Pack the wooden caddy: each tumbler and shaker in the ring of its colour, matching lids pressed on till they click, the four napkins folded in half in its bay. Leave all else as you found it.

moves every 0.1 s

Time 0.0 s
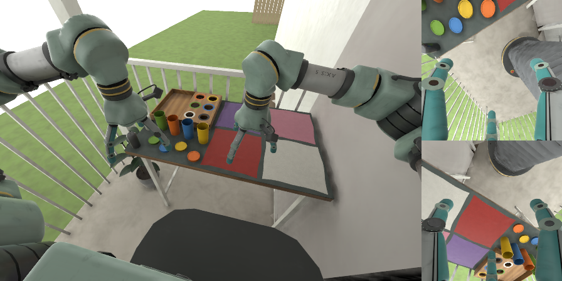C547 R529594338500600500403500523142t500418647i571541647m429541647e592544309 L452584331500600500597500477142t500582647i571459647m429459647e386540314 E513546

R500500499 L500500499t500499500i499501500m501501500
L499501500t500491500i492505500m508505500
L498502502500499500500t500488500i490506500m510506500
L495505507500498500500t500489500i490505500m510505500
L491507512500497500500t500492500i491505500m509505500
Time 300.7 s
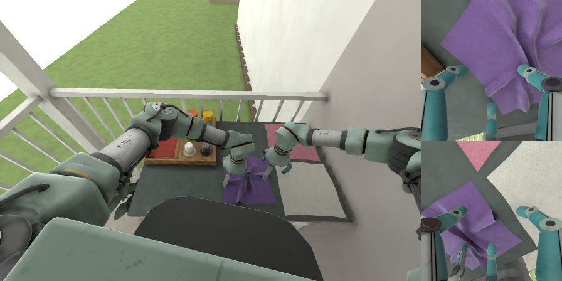C552 R568663335500600497528497404099t500442646i550529646m450529646e609569291 L524668332496600501600504491098t500560647i548472647m452472647e462581332 E512552

R495501501498516499500 L497489505497507499500t500501499i504498499m496497499
R495501502498516499500 L497493507496510498500
R495501502498516500500 L497496509496512497500t500502500
R496501502498517500500 L497498509496513497500i503498500
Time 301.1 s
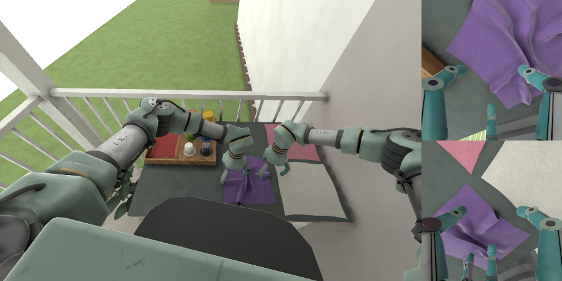C552 R567664336500600494509494401099t500442646i550529646m450529646e607571292 L523665334497600498598502481103t500560646i551471646m449470646e460578334 E512552

R496501501497517500500 L497499509495513497500
R496501501497516500500 L497500509495513497500
R496502501498516500500 L497502509495512498500
R497503501498516499500 L497505508496510498500
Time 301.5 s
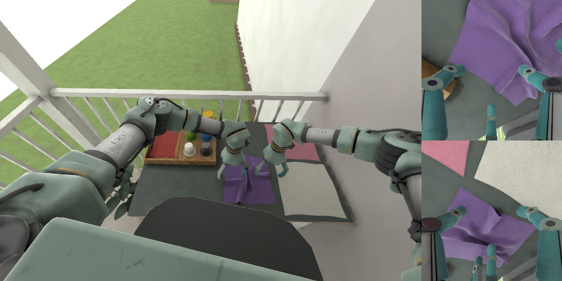C552 R566664336498600491489491401099t500442646i550529646m450529646e605573293 L522665337499600492594498466104t500560647i552470647m448470646e459578334 E512552

R496507501499512499500 L498509505
R496511501499508500500 L498512503499503499500
R497514500 L499513500
R498513500 L499511500
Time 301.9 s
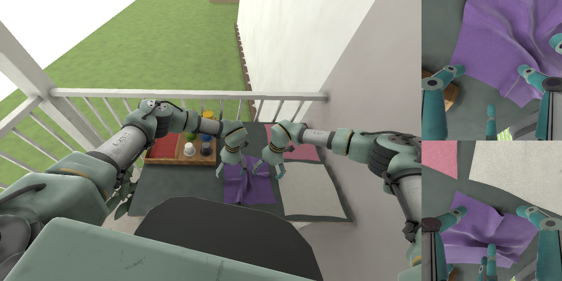C552 R565667337497599490477489403099t500442646i550529646m450529646e603576293 L522668339500599489592496461104t500560647i552470647m448470646e459580333 E512552

R499510500 L500508499
R499507499 L499505499
hold
R500501499
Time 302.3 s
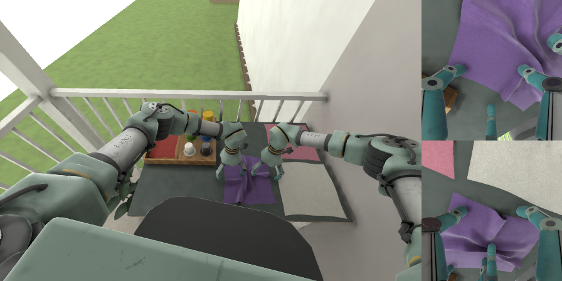C552 R564670337497599490477489403099t500442646i550529646m450529646e602578293 L522671339500599489592496461104t500560647i552470647m448470646e460581332 E512552

L500500499
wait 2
R500500499
R500502499 L499501499
R499503499 L499502499
R499504499
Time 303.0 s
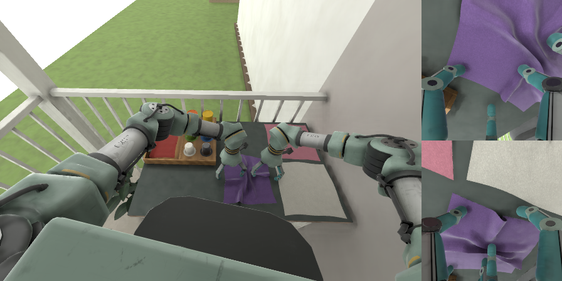C552 R564671337497599490477490403099t500442646i550529646m450529646e602578293 L522671339500599490592496461104t500560647i552470647m448470646e460582332 E512552

R499503499
R500504499 L500501499
R500504498
L500502499
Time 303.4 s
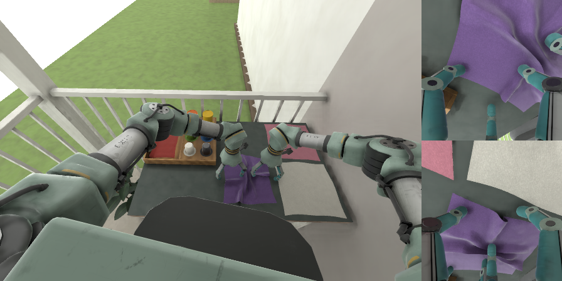C552 R565672339498600491480490402099t500443646i550529646m450529646e604579296 L522671339500599490593496464104t500560647i552470647m448470646e460582330 E512552

hold
Rt500498500
Li501500500
R500503499t500498501 L499502500
R500503500
R500503501 L499502502
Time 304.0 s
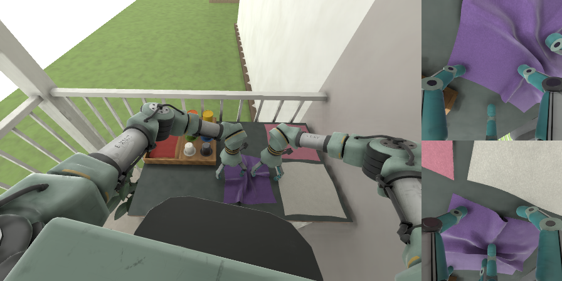C552 R565672339498600491480491402098t500443647i550529646m450529646e604579297 L522672339500600490593496464104t500560647i552470646m448470646e461582330 E512552

R500503502 L499502503
R500503504 L499502505
R500503505t500495500 L499502505i503499501
R500503506 L499502506
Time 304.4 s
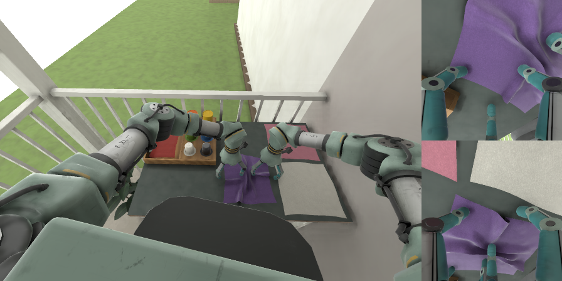C552 R565672341498600491480491402096t500447647i550529646m450529646e603579297 L522672341500600490593496464101t500560647i548472647m448470646e461582331 E512552

R500503507t500492500 L498502507i506498501
R500503507t500490500 L498503508i508497500
R500504508 L498503508i511496500
R501503507t500489499 L498502508i513495499
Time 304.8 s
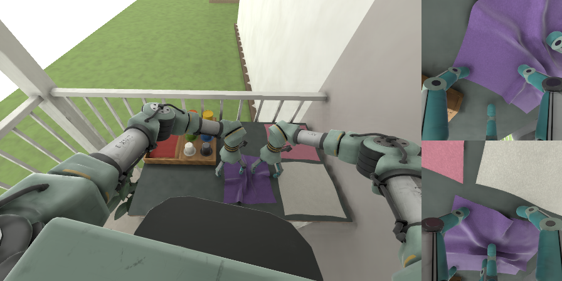C552 R565672343498600491480491402096t500447647i550529646m450529646e602579298 L522672343500600490593496464100t500560647i546473647m448470646e461582331 E512552

R501503507t500488499 L498502508i514494499
R501503507t500488499 L498503508i515493499
R500503507 L498503508i513493499
R500503507t500490500 L498502508i513493499
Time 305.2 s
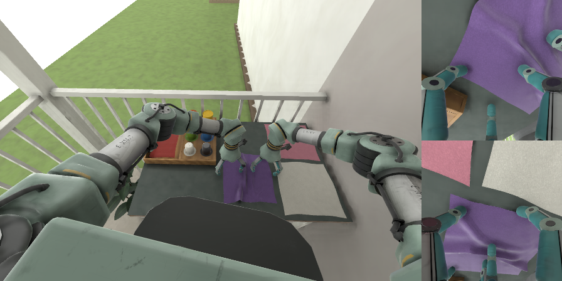C552 R565672345498600491480491402100t500441646i550529646m450529646e600579299 L522672345500600490593496464102t500560647i550472647m448470646e462582331 E512552

R500503507 L498502508i513493498
R501504508t500492500 L497503508i513493498
R501504508 L497503508
R501503507 L498502507i508495499
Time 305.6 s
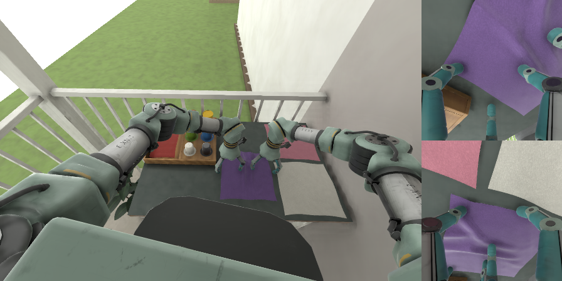C552 R565672348498600491480491402099t500442647i550529646m450529646e598580300 L521672347500600490593496464107t500560647i557469646m448470646e462582331 E512552

R501503507 L498502508i506496499
R500503507 L498503507
R500503507 L498503508i504497499
R500504506t500492499 L497503507i503497500
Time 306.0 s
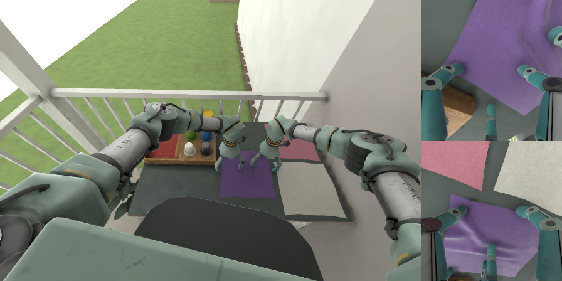C552 R565672350498600491480491402100t500441647i550529646m450529646e596580301 L521672350500600490593496464106t500560647i555469646m448470646e463582330 E512552

R501504507 L497502508
R501503507 L497503507i504497500
R501503506t500492500 L498503507
R500503505t500493500 L498503506i505496499
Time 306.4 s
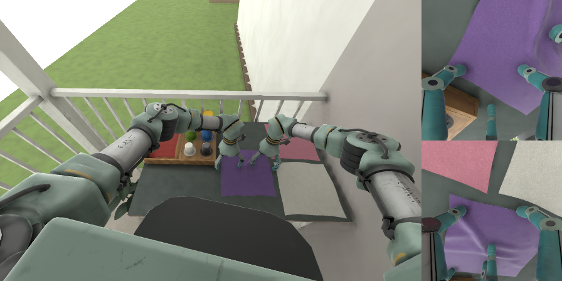C552 R566672352498600491480491402100t500441646i550529646m450529646e594580302 L521672351500600490593496464104t500560647i552470647m448470646e464582330 E512552

Rt500494500
R500504502 L498502504
R500503501
Li508495500
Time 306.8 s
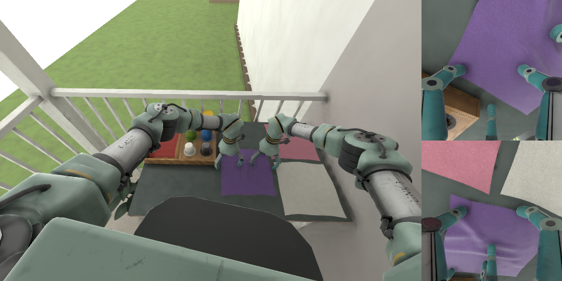C552 R566672353498600491480491402099t500442647i550529646m450529646e593580303 L521672353500600490593496464104t500560647i552470646m448470646e464582330 E512552

Rt500493500
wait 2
R500502500t500489499i504502500m496502500 L498501501t500504500i511494499m496498501
R500499500t500479498i511506500m489506500 L498499501t500505500i513493498m495498500
R500495500t500469496i518510500m482510500 L498494501i513493498m496498500
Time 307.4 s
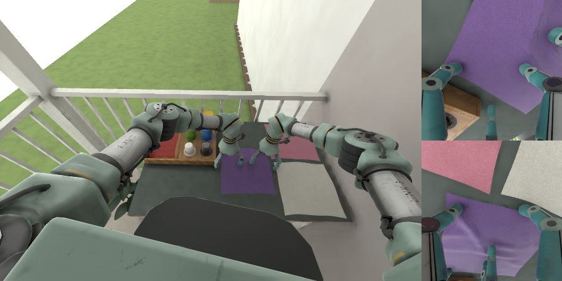C552 R566672353498600491480490402118t500429646i556532647m444533646e593580302 L520671353500600490593496464116t500564647i560465646m445468647e464582330 E512552

R500491501t500473495i516509500m484509500 L498490501
R501489503500503499500t500488498 L499488504501497500500i498501500
R503491507501506498500t500503502i504502500 L499491508502494501500i493504501
R505495512502509498500t500509504 L498496514503491502500
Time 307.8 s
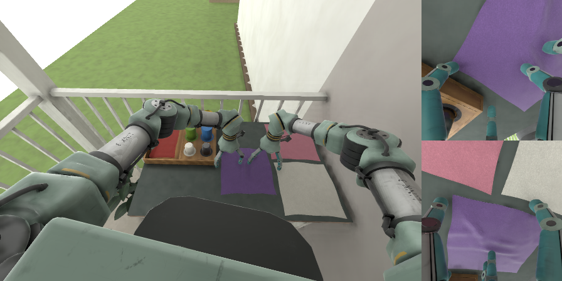C552 R567668353498600491473491404142t500413644i570540647m431540646e592578300 L521668355500600491593497464117t500565647i560465646m444467646e463579333 E512552

R506498516503511497500t500508503 L498499518503489502500i495503501
R507500518504512497500 L498501521504488502500
R507501519504513496500 L498501521504487502500
R508501519504513496500 L498501522504487503500
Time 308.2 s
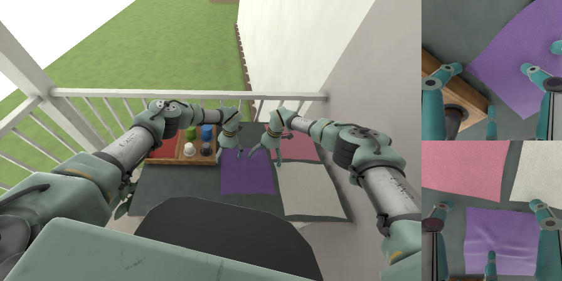C552 R570668360501600495459496409142t500419646i570540647m431540646e588578302 L520668362498600495598501479115t500565647i557467646m444468646e466579332 E512552

R507500518504513497500 L497501521504487503500
R506500516503512497500 L498501518504488502500
R505502513503510497500 L498502514504490502500
R503506509502506498500 L499506510503493501500
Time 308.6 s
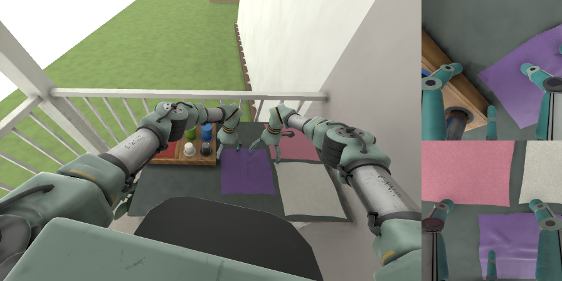C552 R572669366504600498447500415142t500419646i570540647m431540646e582580304 L520668369496600499600504492115t500565647i557467647m444467646e471580330 E512552

R502509505 L499510506
R501510501 L499510502
R500507500 L500507500
R500504499
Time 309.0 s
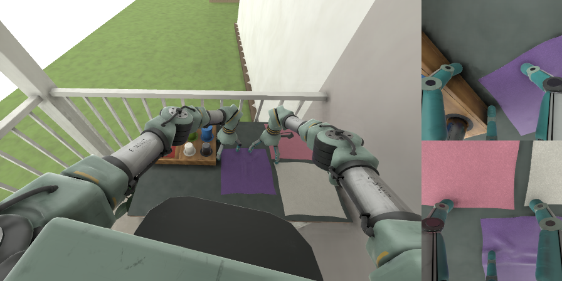C552 R573672367504600498446501416142t500419646i570540647m431540646e578583304 L520671370496600500600504494115t500565647i557467647m444467646e474583328 E512552

hold
L499501498
hold
hold
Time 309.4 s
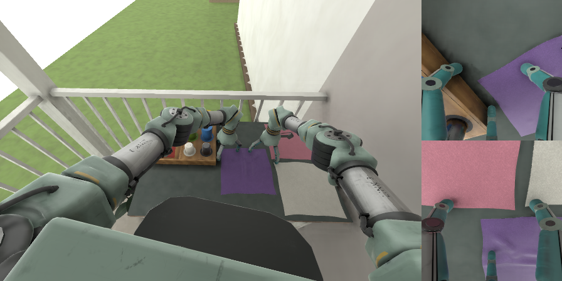C552 R573672367504600499446501416142t500419646i570540647m431540646e577583304 L520672370496600500600504494115t500565647i557467647m444467646e474583328 E512552

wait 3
R499501498 L500501499
R500502498m499500501 L500502499
R499503498 L500503499
R499504498 L499503499
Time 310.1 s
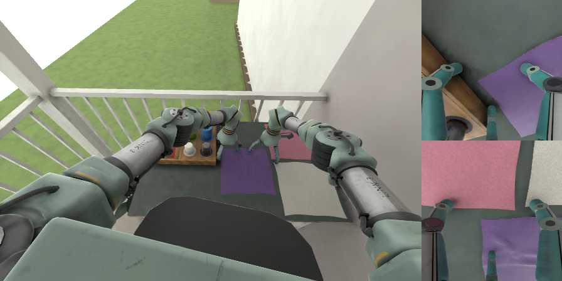C552 R573672367504600499446501416142t500419646i570540647m430540647e577583304 L520672370496600500600504494115t500565647i557467647m444467646e475583328 E512552

R499504498 Lt500501500
R499503498
hold
Rm500500499
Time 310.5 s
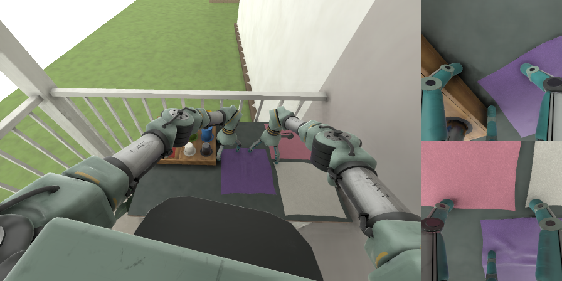C552 R572673369503600499449501414142t500419647i570540647m430540647e579584307 L519673370497600500600503498114t500565647i557467647m444467646e475584326 E512552

Lt500502500
hold
L499502498
L500502498
R499503498 L501502498t500502500
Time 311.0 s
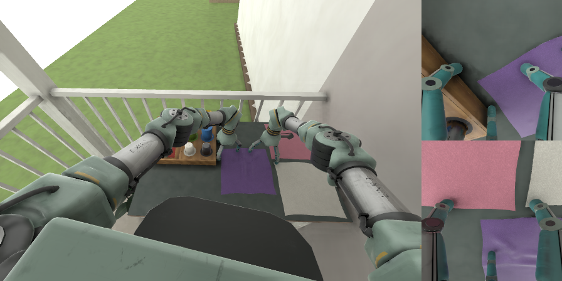C552 R573672367504600499446501416142t500419647i570540647m430540646e577584304 L520672370497600500600503494115t500565647i557467647m444467646e474584328 E512552

L502502498
L502502498t500503500
Rm500500501 L503503498
L504503498
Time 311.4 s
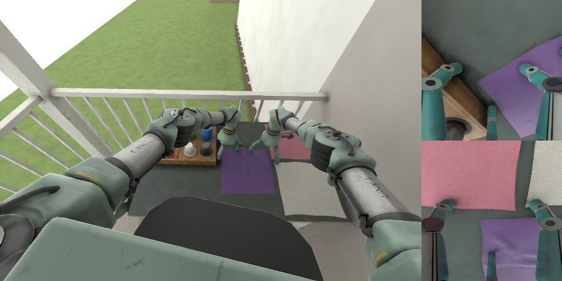C552 R572673369504600499449501414142t500419647i570540647m430540646e578584306 L519673370497600500600503498114t500563647i557467647m444467646e476584326 E512552

L505503498t500505499
Rm501500501 L505502498t500507499
L505502498
L505502498t500507499
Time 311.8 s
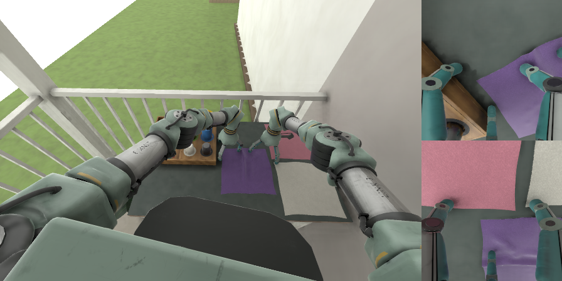C552 R572673369503600499449501414142t500419647i570540647m430540647e579584306 L521673370497600500600503498114t500564646i557467647m444467646e478584325 E512552

R498503498 L504502498t500507499
L504502498t500506500
L504502497t500506500
R499503498 L504502497
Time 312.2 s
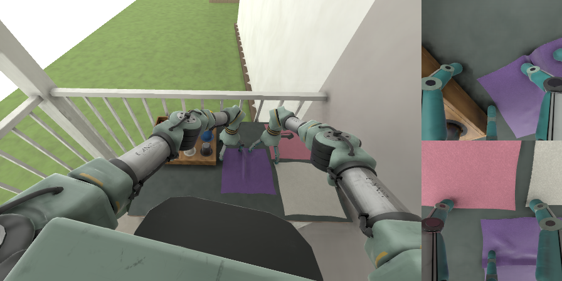C552 R572673369503600499449501414142t500419647i570540647m431540647e578584307 L522673371497600500600503498115t500566647i557467647m444467646e480585324 E512552

Rm500500499 L504502497
L505502497
R499502498 L505502497
R499502498 L504502497
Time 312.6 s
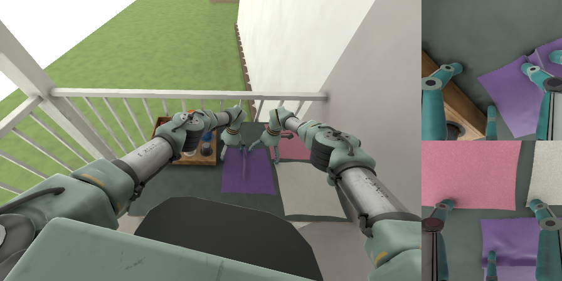C552 R573672367503600499446501416142t500419647i570540647m430540646e577584304 L525672370497600500600503494116t500566647i557467647m444467646e482585324 E512552

L504502497t500504499
R499503498
Rm500500501 L502502496t500504500
L501502496t500504500
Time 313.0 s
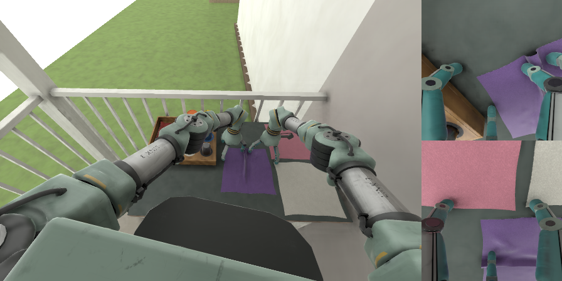C552 R572673369504600499449501414142t500419647i570540647m430541646e578584306 L525673371497600500600503498115t500566646i557467647m444467646e485585322 E512552

hold
hold
R499500498 L501500497
R499497498 L501496496
R499490497 L500489495
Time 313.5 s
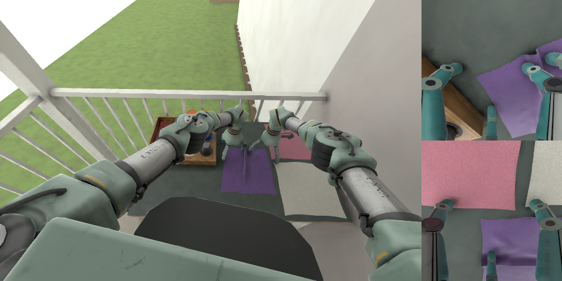C552 R573672367503600499446501416142t500419647i570540647m430540647e578583304 L527672370497600500600503494117t500568647i557467647m444467646e485585323 E512552

R499484493 L498483493t500500499
R499485482 L496485483t500497500
R498490470500501499500 L494491471t500496500
R498496461 L493496462500501501500
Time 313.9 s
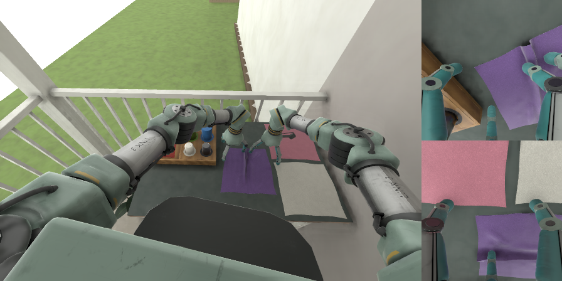C552 R572668362505600499446502416142t500419646i570540647m430540647e588578302 L526668365496600500600504494116t500567646i557467647m444467646e475580329 E512552

R498498459500501500500 L493498458
R498500457 L493499458
R497499457 L493500457
R497499457500501500500 L493500458
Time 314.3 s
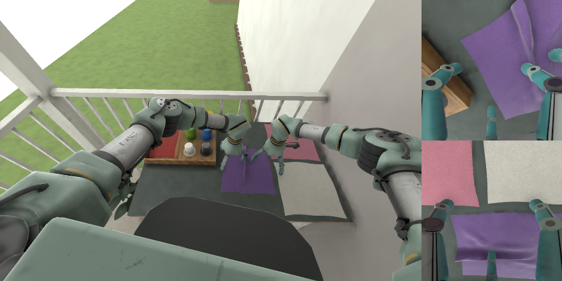C552 R571668348505600499445502417142t500419646i570540647m430540647e601576295 L523667351495600501600505493115t500566646i557467647m444467646e465578333 E512552

R498499457 L493499457
R498500457 L493499458
R498500457 L493500458
R497500457 L493500458500501501500
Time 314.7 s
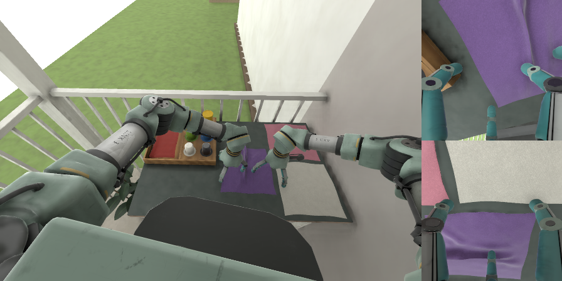C552 R570667333505600499444503417142t500419646i570540647m430540647e609574289 L520667337495600501600505493115t500566646i557467647m444467646e460577334 E512552

R498499458500501500500 L494500458
R498499459 L494500459
R498500461 L494501461
R498506469 L494506470
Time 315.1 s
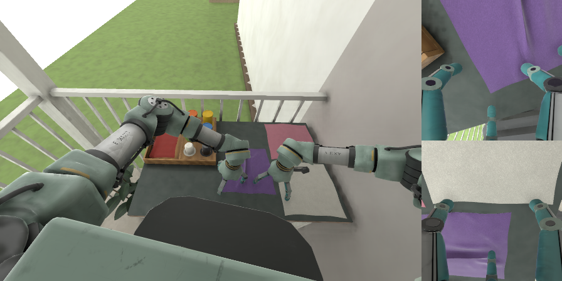C552 R570667321505600500443503418142t500419646i570540647m430540647e615575283 L518667325494600501600506493115t500566646i557467647m444467646e459578334 E512552

R498511479 L496511479
R499513489 L498513489
R499511496500500499500 L499511495
hold
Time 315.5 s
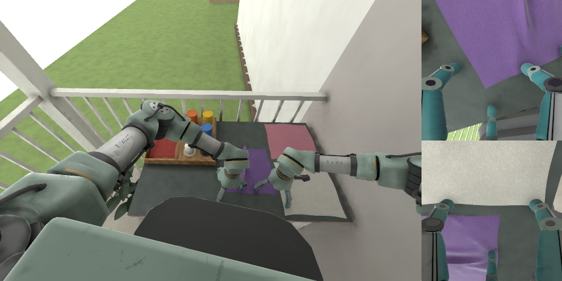C552 R569671314506600499443503418142t500419646i570540647m430540647e616577281 L517671318494600501600506493115t500566646i557467647m444467646e459581333 E512552

R499503499
hold
hold
L499501499
R500501499 L499502499
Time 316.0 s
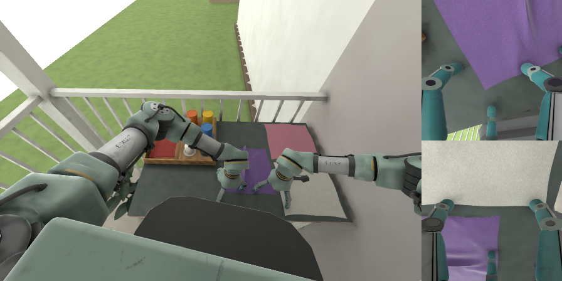C552 R569672314506600499443503418142t500419646i570540647m430540647e616578281 L517672318494600501600506492115t500566646i557467647m444467646e459581333 E512552

R500502499 L499503499
R500503499 L499503499
L500503499
Rm501500500 L499503499
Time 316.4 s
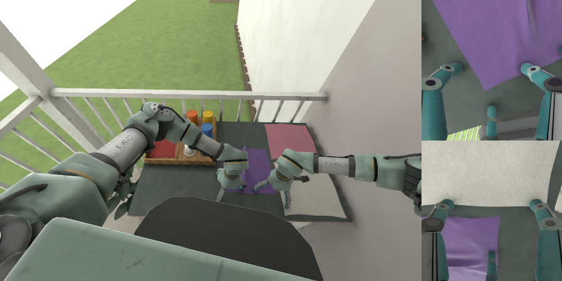C552 R570672316505600500446503416142t500419646i570540647m430540647e618578284 L518672318495600500600505496115t500565646i557467647m444467646e460582330 E512552

hold
R499502499
R499503499 Lt500501501
hold
R500502499
Rm500499500
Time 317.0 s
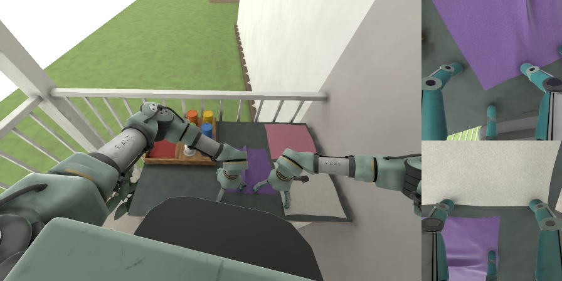C552 R570672316505600500446503416142t500419646i570540647m430541646e618579284 L518672318496600500600504496115t500565647i557467647m444467646e459582330 E512552

L500502500
L501502499
R500503499 L502502499
L503503499
Rm501499501 L503503499
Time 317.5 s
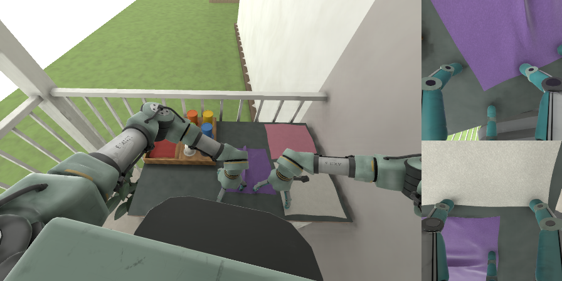C552 R570673316505600500446503416142t500419646i570540647m430541646e619579284 L518672318495600500600505496113t500563647i557467647m444467646e460582330 E512552

R500502499 L504502499t500504499
L504502499t500506499
L505502499t500507499
Rm501498501 L504502499t500507499
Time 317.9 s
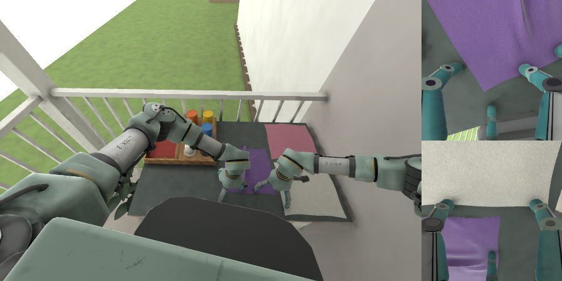C552 R570672316505600500446502416142t500419646i570540647m430541646e619579284 L520672318495600500600505496114t500563647i557467647m444467646e461582330 E512552

L504502499
L504502499t500506499
L504502499
R500503499 L505502499t500505500
